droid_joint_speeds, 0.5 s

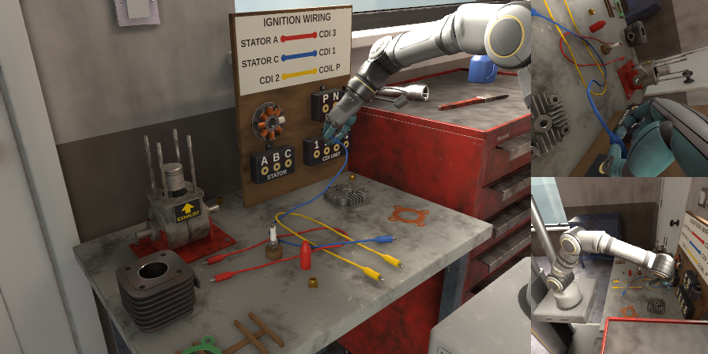R joints 13 29 -1 78 -138 -66 52, 576 -18 132, 41 -7 -91, 1 100 -7, 2, tips 14 28 90, 17 47 92, 5 38 53. Torso joints 442. Base. Camera -74 629 440, 75 -53 -39, -59 -81 -5

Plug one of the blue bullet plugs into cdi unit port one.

[0.00, 0.02, 0.00, -0.02, 0.00, 0.00, 0.00, 1.00, -0.002, -0.015, 0.009, -0.004, 0.012, 0.009, 0.000, 0.000, 0.000, 0.000, 0.000, 0.000, 0.000]
